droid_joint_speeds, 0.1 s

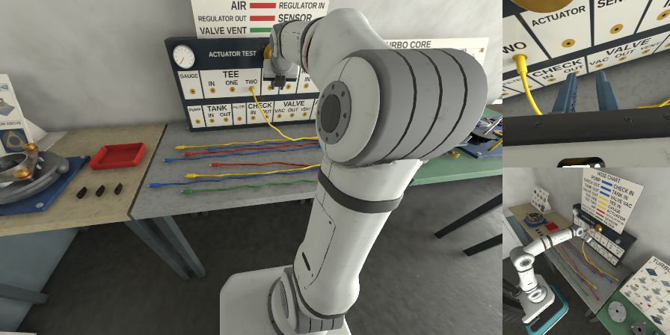R joints 3 6 88 -11 42 15, 665 -55 1063, 69 -16 -71, -22 -98 0, 23. Torso joints 242. Base. Camera 5 139 1278, 72 -10 -69, -14 -99 0

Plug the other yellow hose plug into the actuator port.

[0.22, 0.09, 0.09, -0.54, -0.03, 0.74, 0.79, 0.000, 0.000, 0.000, 0.00]
